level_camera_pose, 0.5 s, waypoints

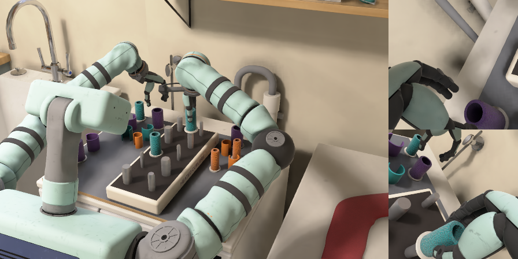R -16 581 1078, 0 100 0, 2 0 100, 25, tips 12 19 105, 18 57 105, 3 58 105. L -128 629 1266, 0 100 0, -77 0 -64, 48, tips 13 -9 104, 18 -70 105, 4 -70 105. Base. Camera 1591, 0 50 86, 100 1 0
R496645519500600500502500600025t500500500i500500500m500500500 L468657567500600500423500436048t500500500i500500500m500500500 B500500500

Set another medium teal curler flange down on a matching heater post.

R496645519500600500502500600009t502514497i499490498m500495499 L468659567499600501422500437048i500499500
